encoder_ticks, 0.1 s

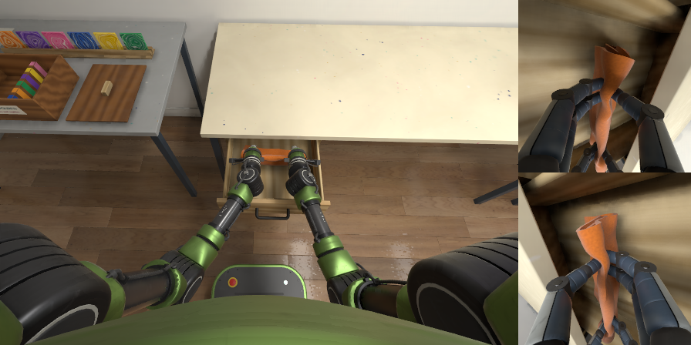R joints -15 -4 87 -55 -19 -122, 591 -137 746, 52 -1 -85, -85 2 -52, 2, tips 0 -13 146, 12 6 147, -12 6 148. L joints -30 2 79 -67 -29 -106, 595 23 746, 52 -2 -85, 85 -2 52, 3, tips 0 13 146, 12 -7 147, -12 -7 147. Torso joints 617. Base. Head 0 63. Camera 96 0 1602, 45 0 -89, 0 -100 0
1878,1999,3034,1427,1830,661,2,0,-13,146,12,6,147,-12,6,148,1708,2076,2951,1286,1714,840,3,0,13,146,12,-7,147,-12,-7,147,617,0,0,2048,2049,2765

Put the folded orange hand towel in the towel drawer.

1879,2006,3009,1459,1826,635,0,0,17,130,12,-15,136,-12,-17,135,1709,2083,2924,1310,1716,828,0,0,-20,126,12,18,133,-12,19,133,617,0,0,2048,2049,2765
